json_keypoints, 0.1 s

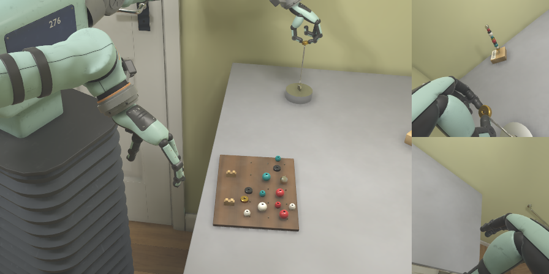R 483 -145 309, 0 0 -100, 100 0 0, 81, tips 13 -10 103, 18 89 104, 3 90 105. L 404 645 178, 8 -20 -98, -92 -39 0, 6, tips 15 -25 90, 15 -51 92, 5 -37 56. Base. Camera 923 -671 875, -44 67 -60, 84 55 0
{"right": {"points": [483.0, -144.5, 428.5, 432.4, -144.6, 308.7, 533.0, -144.6, 308.4], "thumb": [12.6, -10.3, 103.3], "index": [17.8, 89.0, 104.3], "middle": [3.4, 89.6, 105.3]}, "left": {"points": [394.8, 668.0, 295.8, 392.1, 639.4, 178.5, 416.4, 649.7, 178.4], "thumb": [14.9, -25.0, 90.4], "index": [14.9, -51.2, 91.9], "middle": [5.3, -36.8, 55.5]}, "base": [0.0, 0.0, 0.000]}

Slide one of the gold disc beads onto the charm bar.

{"right": {"points": [483.1, -144.7, 428.5, 432.4, -144.5, 308.6, 533.0, -144.5, 308.3]}, "left": {"points": [393.9, 670.0, 290.7, 392.7, 642.0, 173.4, 413.9, 650.9, 173.3], "thumb": [14.7, -27.0, 89.4], "index": [15.0, -48.8, 90.8], "middle": [5.4, -36.5, 56.6]}}
